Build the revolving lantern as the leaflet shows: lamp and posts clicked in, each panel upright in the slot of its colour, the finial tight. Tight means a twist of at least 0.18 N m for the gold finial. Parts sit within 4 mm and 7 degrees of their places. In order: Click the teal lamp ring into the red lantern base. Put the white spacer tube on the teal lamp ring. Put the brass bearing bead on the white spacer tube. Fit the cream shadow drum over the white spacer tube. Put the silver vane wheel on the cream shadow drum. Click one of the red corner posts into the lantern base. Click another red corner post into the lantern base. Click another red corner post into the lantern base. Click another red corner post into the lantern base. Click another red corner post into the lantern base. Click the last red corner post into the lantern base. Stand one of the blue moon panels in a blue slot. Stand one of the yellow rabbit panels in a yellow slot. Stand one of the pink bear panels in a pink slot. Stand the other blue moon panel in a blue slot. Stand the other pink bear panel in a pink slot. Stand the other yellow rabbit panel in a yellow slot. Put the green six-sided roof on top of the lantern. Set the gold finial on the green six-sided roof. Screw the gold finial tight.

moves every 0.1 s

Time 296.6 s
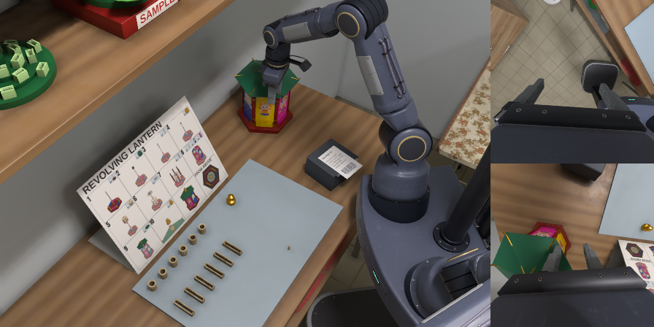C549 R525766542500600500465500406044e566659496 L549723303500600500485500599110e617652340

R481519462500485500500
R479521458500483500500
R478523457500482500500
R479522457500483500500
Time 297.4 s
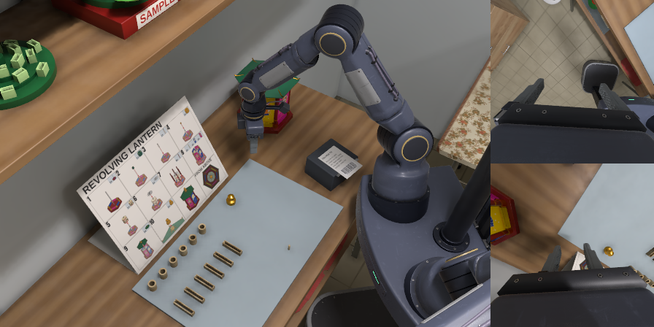C549 R508784509500600500512500401044e554664487 L549723303500600500485500599110e617652340

R483518464500485500500
R481521460500483500500
R481522459500483501500
R481522459500483501500
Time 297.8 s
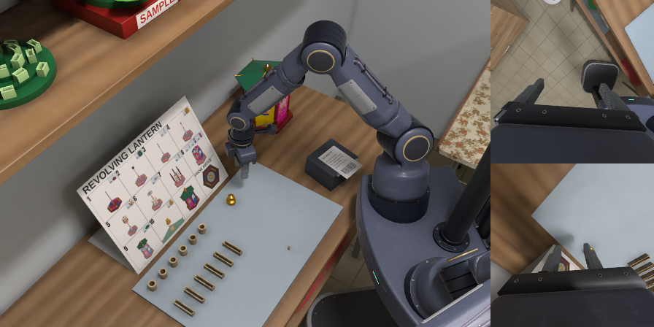C549 R499793491500600500537500407044e545670480 L549723303500600500485500599110e617652340

R481520460500484500500e480518479
R485515469499488500500e485515482
R490510479499491501500e490511489
R495505490e495506495
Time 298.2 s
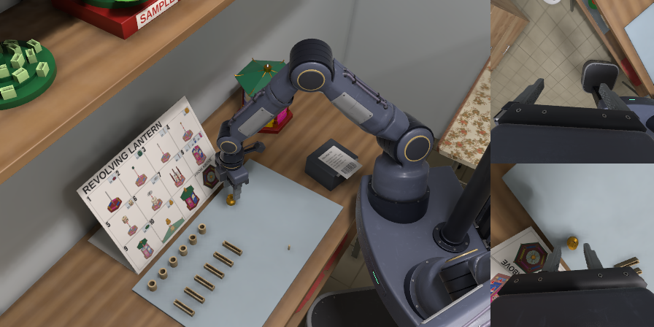C549 R493800479500600500552500415044e538677473 L549723303500600500485500599110e617653340

Re498502499
R501500500500500500500
hold
hold
hold
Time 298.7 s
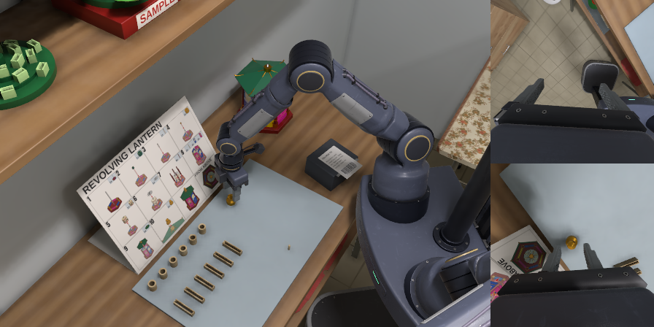C549 R493800479500600500552500415044e538677472 L549723303500600500485500599110e617652340

hold
hold
R501507501
R500515501
R500518501
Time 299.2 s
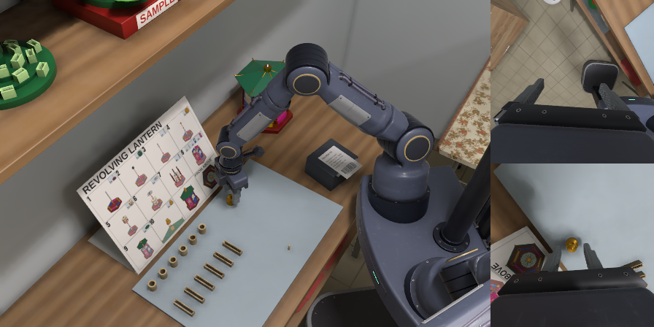C549 R493804479500600500552500415044e536679472 L549723303500600500485500599110e617652340

R501517501
R501514501
R501512500
R501506500
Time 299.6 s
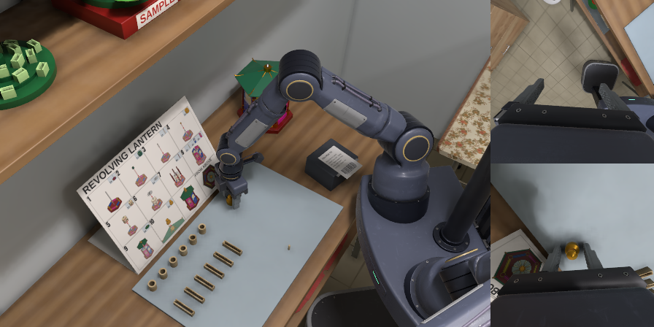C549 R493810479500600500552500415044e533684472 L549723303500600500485500599110e617652340

hold
hold
R501500501500500500460
R501500501500500500460
R501500500500500500460
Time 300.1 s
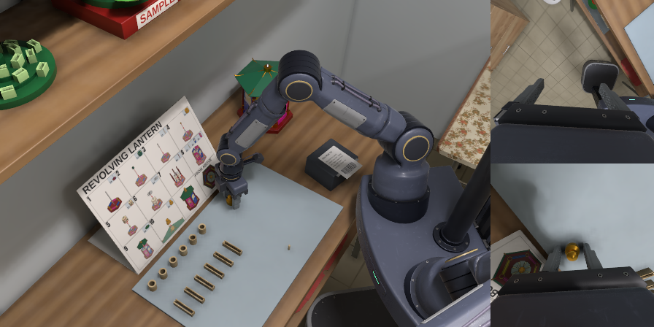C549 R493810479500600500552500415036e533684473 L549723303500600500485500599110e617652340

R501499500
R501499500500500500472
hold
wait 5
R501489501
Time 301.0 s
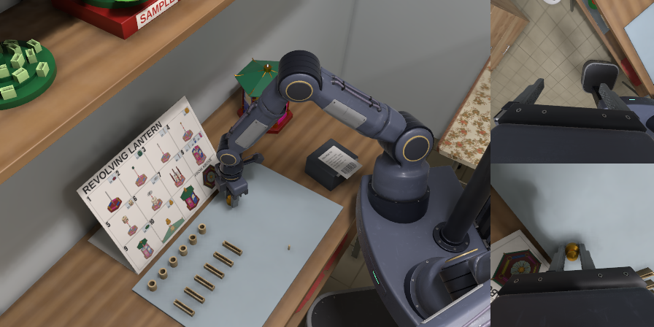C549 R493810479500600500552500415027e533684472 L549723303500600500485500599110e617652340

R502478504500499500500
R506473519500494500500
R512473535500489500500
R514472544500486500500
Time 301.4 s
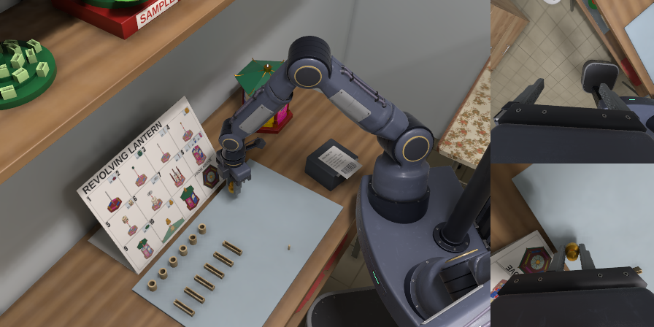C549 R496800487500600500559500419027e539676479 L549723303500600500485500599110e617652340

R515471545500485500500
R514470544500485500500
R514470543500485500500
R514470543500485500500
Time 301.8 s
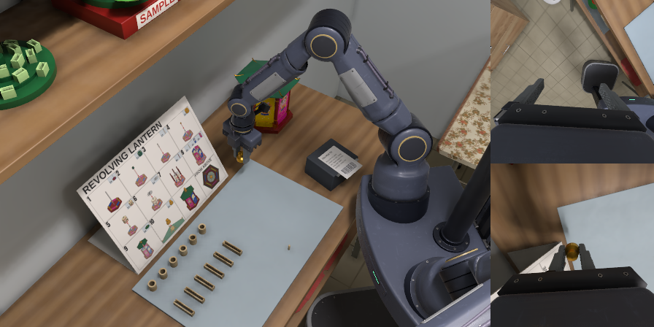C549 R501788506500600500576500435027e550669492 L549723303500600500485500599110e617652340

R514470544500486500500
R514470543500486499500
R514469543501485500500
R514469543501485500500
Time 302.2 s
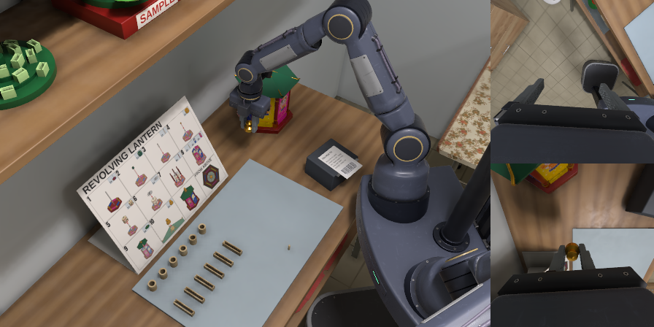C549 R507775524500600500588500453027e561664501 L549723303500600500485500599110e617652340

R514470542500486500500
R514471542500486500500
R514472543500485500500
R514473544500485500500
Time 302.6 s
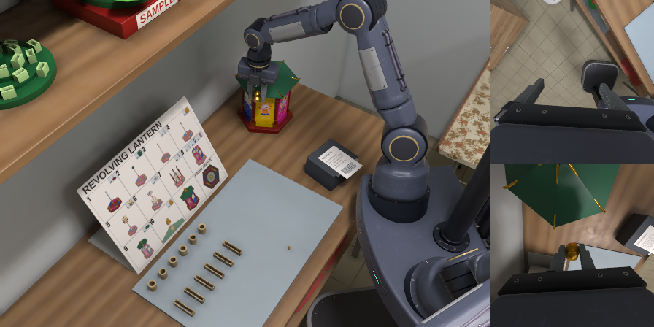C549 R512763541500600500596500471027e569663506 L549723303500600500485500599110e617652340

R514476546500485500500e503504509
R514480547501485500500
R513485544501486500500
R510492535500490500500
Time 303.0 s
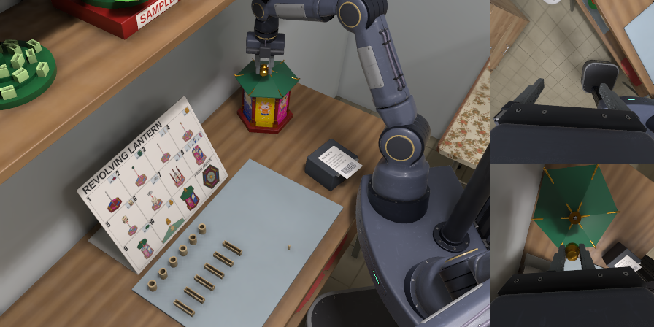C549 R518753563500600500600500495027e569665511 L549723303500600500485500599110e617653340

R507497525500493500500
R504500512501496500500
R502499503
hold
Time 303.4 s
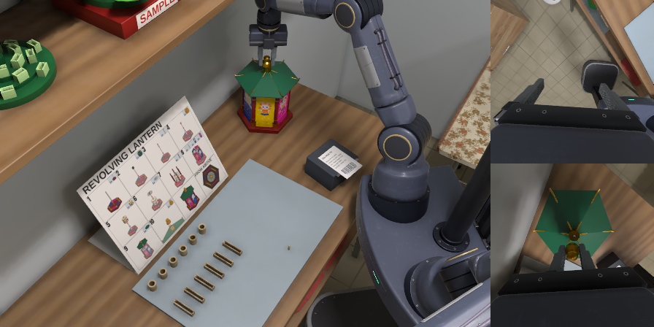C549 R520753570500600501600500502027e568668514 L549723303500600500485500599110e617653340

hold
hold
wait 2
R504501509
R506502517
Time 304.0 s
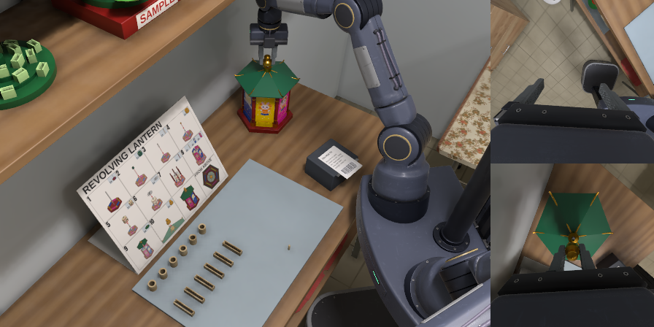C549 R521753572500600501600500502027e568668515 L549723303500600500485500599110e617653340

R505504514
R502505505
R501507500
R501508499
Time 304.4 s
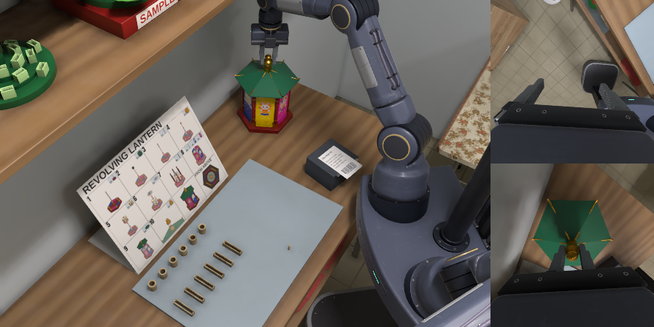C549 R521756575500600501600500502027e567670517 L549723303500600500485500599110e617653340

R501505499
hold
hold
hold
R501501500
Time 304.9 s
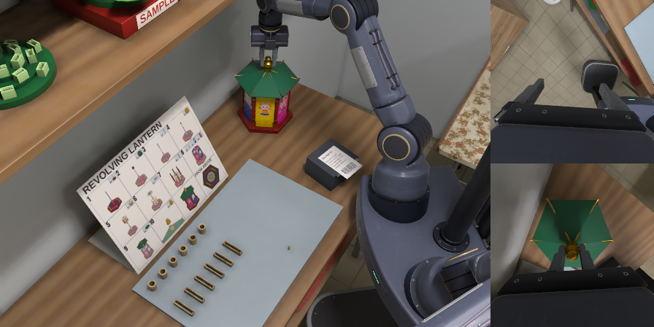C549 R521757575500600501600500502027e567671517 L549723303500600500485500599110e617653340

R501504500500503500500
R502503500500522500500
R502502500500541500500
R502502500500550500500
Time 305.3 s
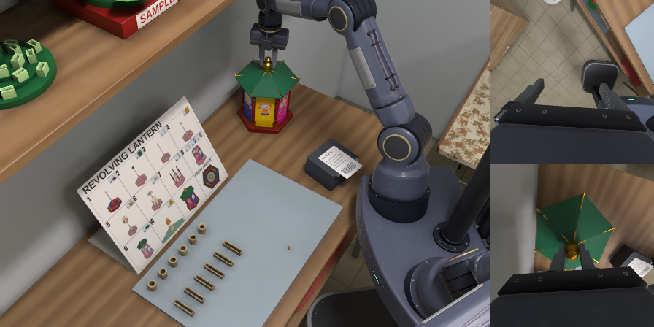C549 R521758575500600500593500463027e566671516 L549723303500600500485500599110e617653340

R502502500500553500500
R502502500500553500500
R502502500500553500500
R502502500500552501500e490501493
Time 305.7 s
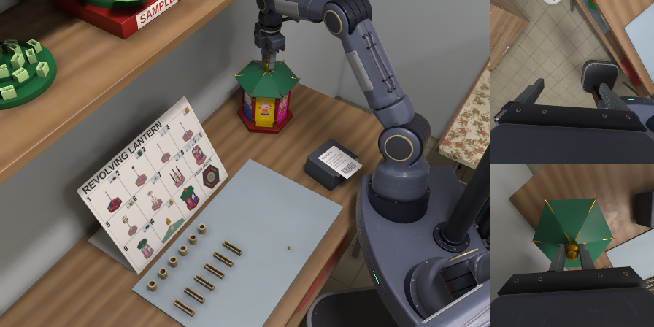C549 R521758575500600500539500408027e563671514 L549723303500600500485500599110e617653340

R502502499500552501500
R502502499500552500500
R502502499500553500500
R502502499500554500500
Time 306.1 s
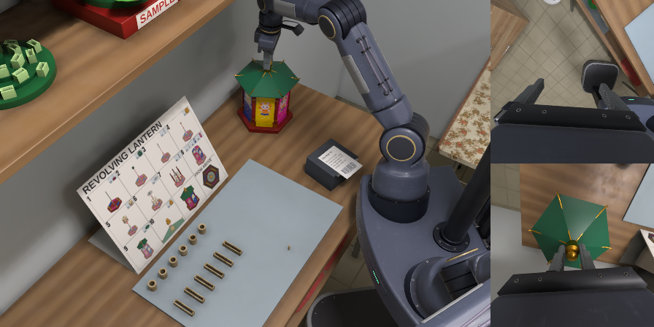C549 R521758574500600500463500407027e559671511 L549723303500600500485500599110e617652340

R502502499500554500500
R502502499500552500500
R501502499500552500500e487506493
R501502499499554500500
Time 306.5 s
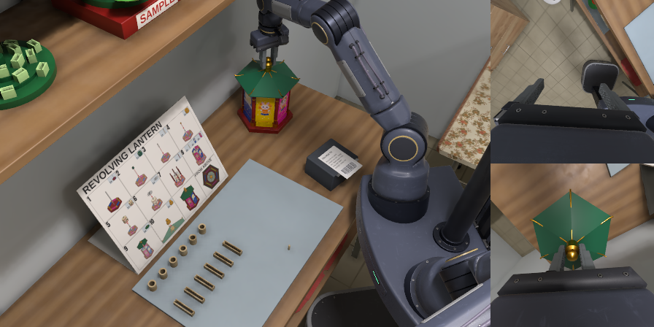C549 R521758574500600501408500460027e555673508 L549723303500600500485500599110e617653340

R501502499499553500500
R501502500500553500500
R501502500500553500500
R501502500500553501500e486508493
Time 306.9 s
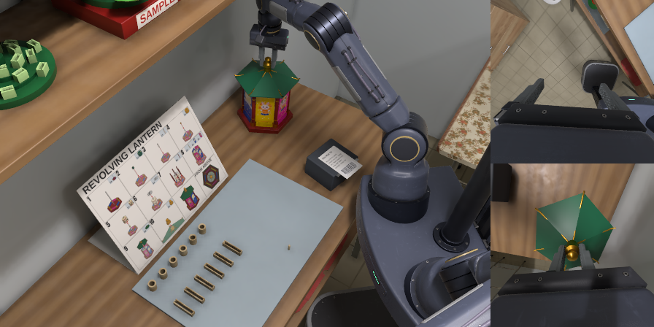C549 R521758574500600500407500537026e550675505 L549723303500600500485500599110e617653340

R501502500500553501500
R501502500500553501500
R501502500500553500500
R501502500500552500500
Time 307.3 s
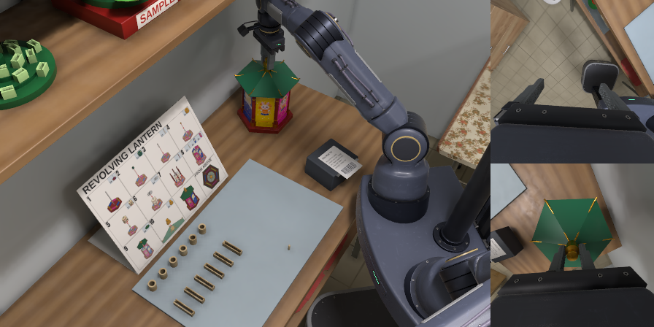C549 R521758574500600500461500592026e545678503 L549723303500600500485500599110e617653340

R501502500500553501500
R501502500500552501500e487511494
R501502500500553500500
R502502500500553500500
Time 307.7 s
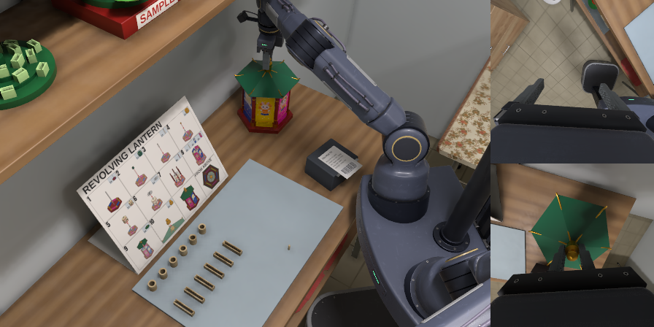C549 R521758575500600500537500593026e541683500 L549723303500600500485500599110e617652340

R502502500500549500500
R502502500500531500500
R501502500500511500500
hold
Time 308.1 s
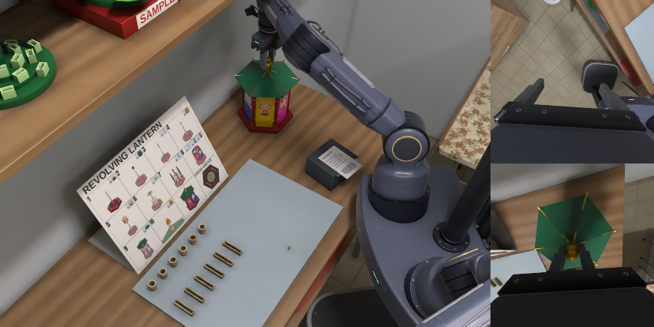C549 R521758575500600500568500573026e538685500 L549723303500600500485500599110e617652340

hold
R501502500500500500510
hold
hold
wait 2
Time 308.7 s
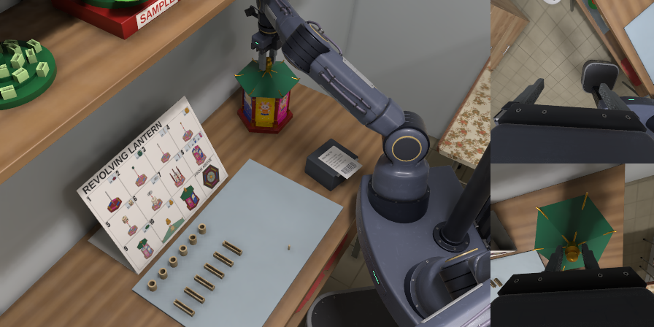C549 R521758575500600500568500573036e538685500 L549723303500600500485500599110e617652340

hold
R502499499500496500500
R501499499500477500500
R501499499500457500500
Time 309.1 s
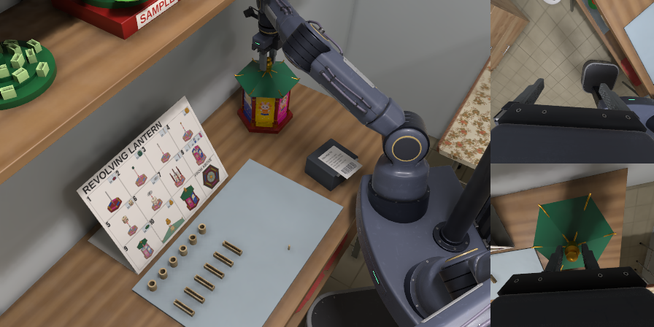C549 R521758575500600500557500582036e539684500 L549723303500600500485500599110e617652340

R501499499500448500500e508492504
R501499499500447500500
R501499499500445500500
R501498500500446500500
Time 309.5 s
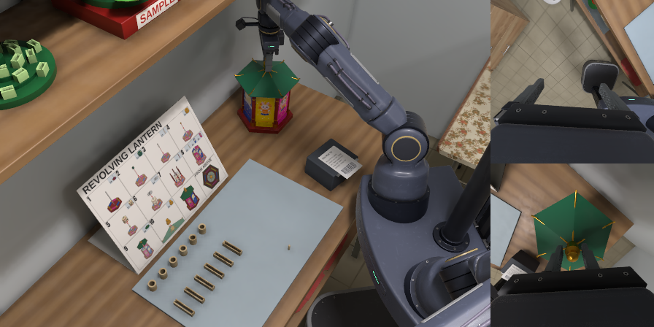C549 R521758574500600500481500598036e543680502 L549723303500600500485500599110e617652340

R501498499500446500500
R502499499500446500500e509493504
R502499499500446500500
R501499499500447500500
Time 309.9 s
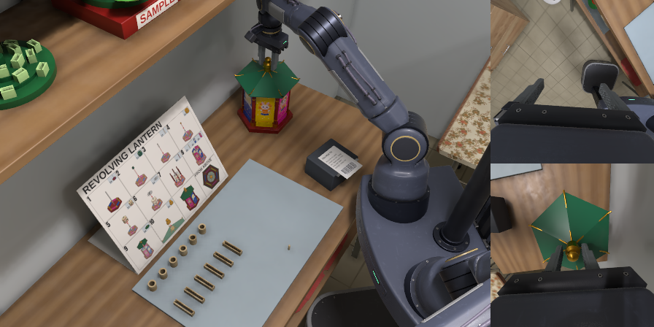C549 R521758574500600500416500554036e548676504 L549723303500600500485500599110e617652340

R502499500500445500500
R502499500500446500500
R502499500500447500500
R502499500500446500500
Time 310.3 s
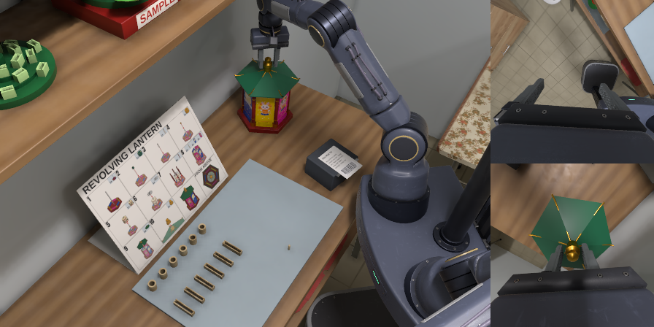C549 R522758574500600500403500475036e554673507 L549723303500600500485500599110e617652340

R501499500500446500500e508497505
R501498500500446500500
R501499500500445500500
R502499500500446500500
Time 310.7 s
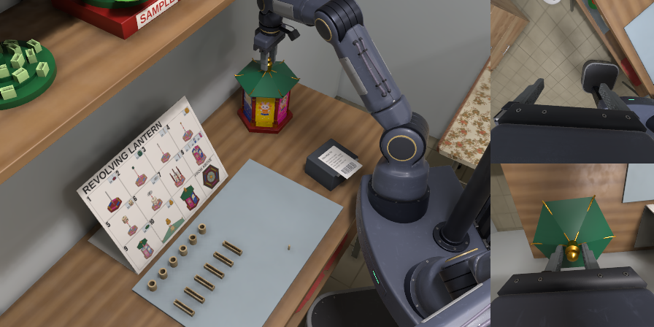C549 R522758574500600500452500412036e558672510 L549723303500600500485500599110e617652340

R502499500501446500500
R501499501501446500500
R500499501500447500500
R501498500500446500500
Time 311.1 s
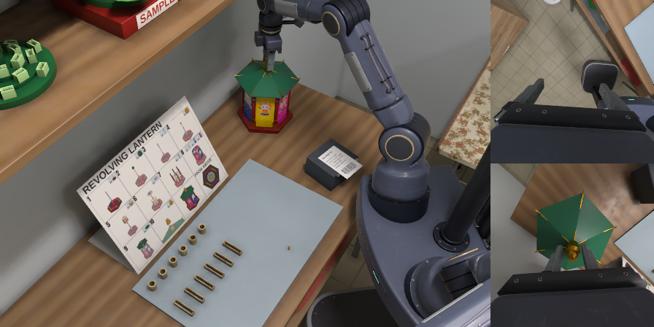C549 R522758575500600500531500405036e562671513 L549723303500600500485500599110e617652340

R501499500500446500500
R501499500500446500500e504500504
R501499500500446500500
R500499500501451500500
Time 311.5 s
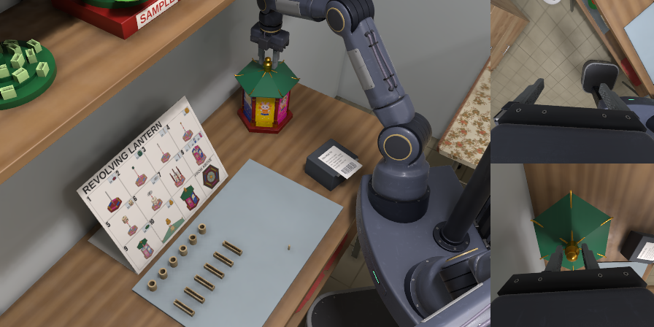C549 R522758575500600500591500458036e565671516 L549723303500600500485500599110e617652340

R501499500501469500500
R501498499500488500500
hold
R501499500500501500492
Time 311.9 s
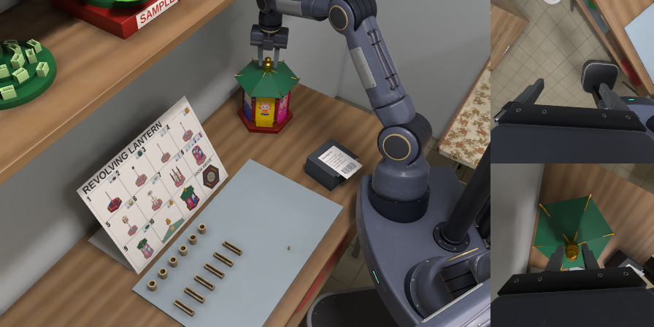C549 R521758575500600500599500484036e566671516 L549723303500600500485500599110e617652340

hold
hold
hold
R501499500500500500492
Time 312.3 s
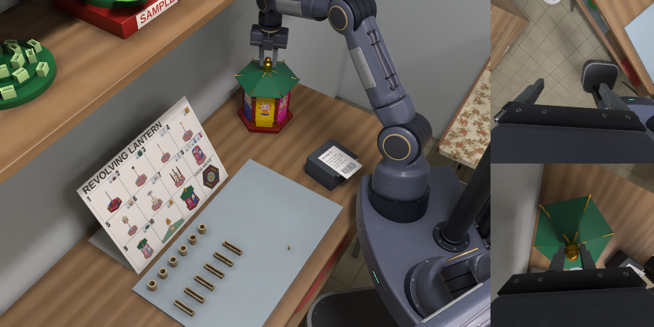C549 R521758575500600500599500484029e566671516 L549723303500600500485500599110e617652340

hold
R502500499500503500500
R502500499500522501500
R502500499500543501492
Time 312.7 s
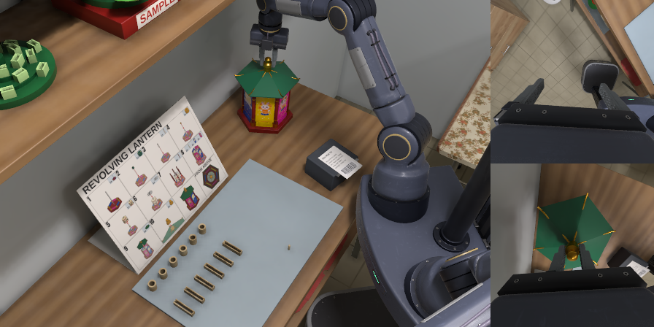C549 R521758575500600500595500470026e565671516 L549723303500600500485500599110e617652340

R502500499500552500500
R502501499500553500500
R502501499500554500500
R502501499500554500500
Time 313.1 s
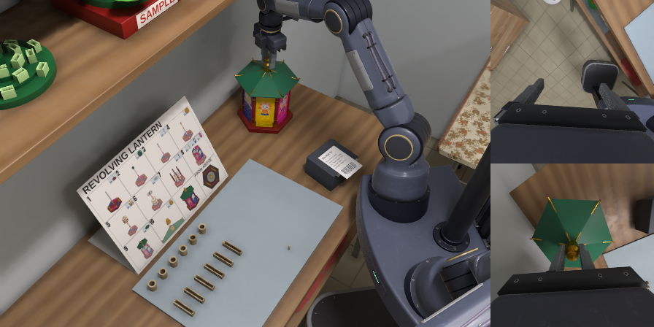C549 R522758575500600500546500411026e562671514 L549723303500600500485500599110e617652340

R501502499500554500500
R501502499500553500500e488503492
R501502499500554501500
R501502499500554500500
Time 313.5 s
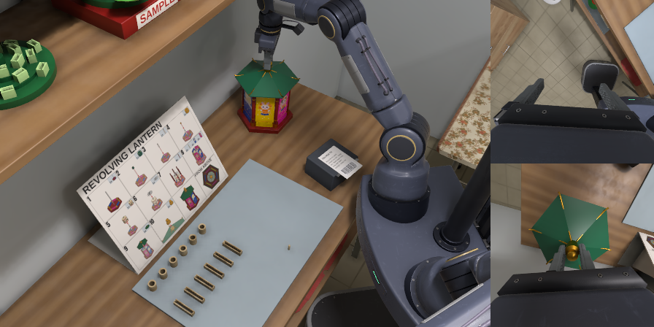C549 R522758574500600500466500406026e558671511 L549723303500600500485500599110e617652340

R501502500500554500500
R501502500500554500500
R501503500500555500500
R501503500500554500500e487507492
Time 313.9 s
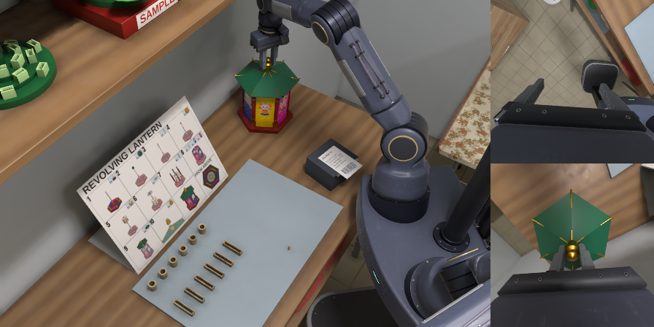C549 R521758574500600500408500460026e554673508 L549723303500600500485500599110e617652340

R501503500500554500500
R501503500500554501500
R501503500500554501500
R501503500500554500500
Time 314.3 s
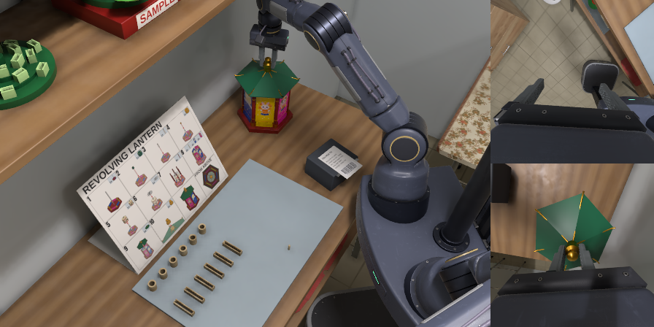C549 R521758574500600500408500538026e550675505 L549723303500600500485500599110e617653340

R501503500500554500500e485510493
R501503500500554500500
R502503501500553500500
R502503501500554500500
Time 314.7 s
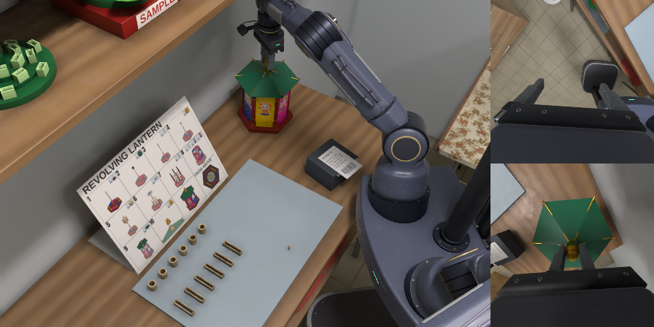C549 R521758574500600500465500594026e544679502 L549723303500600500485500599110e617652340

R502503500500554500500
R502503500500554500500e487512494
R502503500500553500500
R502503500500554500500
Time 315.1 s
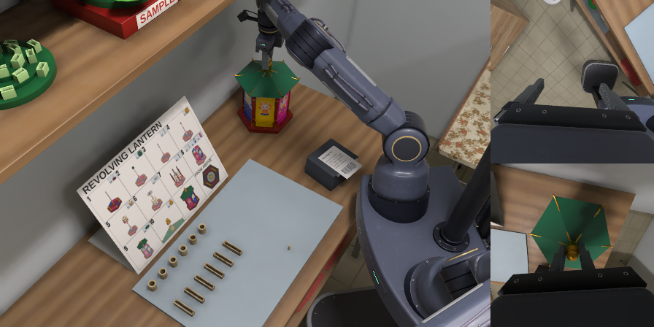C549 R521758575500600500543500590026e540683500 L549723303500600500485500599110e617652340

R502503500500555500500
R502503500500550500500e490513496
R502503500500532500500
hold
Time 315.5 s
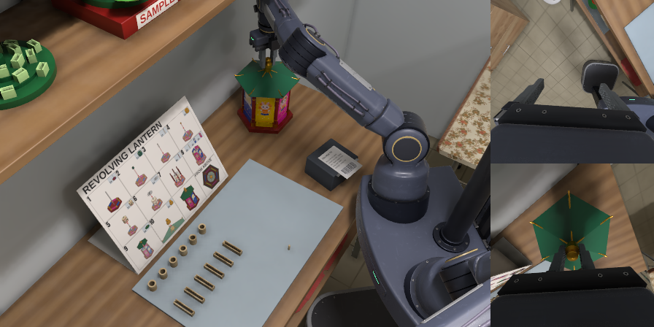C549 R521758575500600501590500543026e537687499 L549723303500600500485500599110e617653340

hold
hold
R502503499500500500510
hold
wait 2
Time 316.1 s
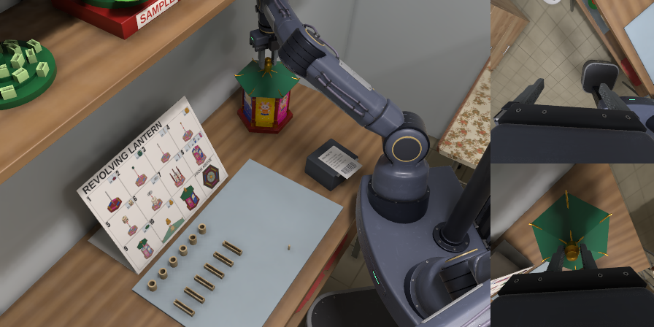C549 R521758575500600501591500541036e536688499 L549723303500600500485500599110e617653340

hold
hold
R500499500500488500500
R500499500500467500500
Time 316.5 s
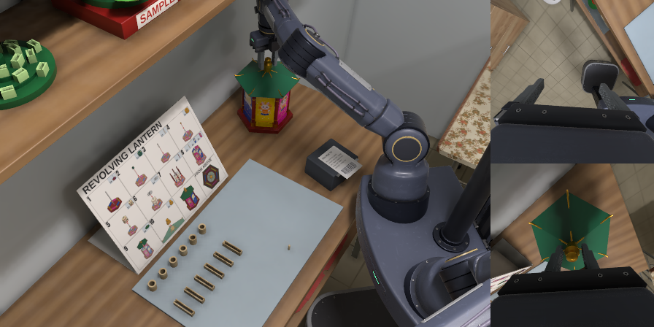C549 R521759575500600500588500548036e537687499 L549723303500600500485500599110e617653340

R501498499500452500500
R501498499500447500500e508490503
R501499499500447500500
R501499500500447500500
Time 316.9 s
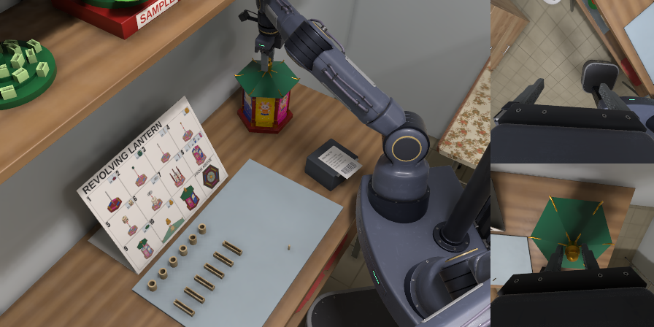C549 R521759574500600500531499595036e540683500 L549723303500600500485500599110e617652340

R502499499500447500500
R501499499500447500500e509492504
R501499499500448500500
R501499499500448500500
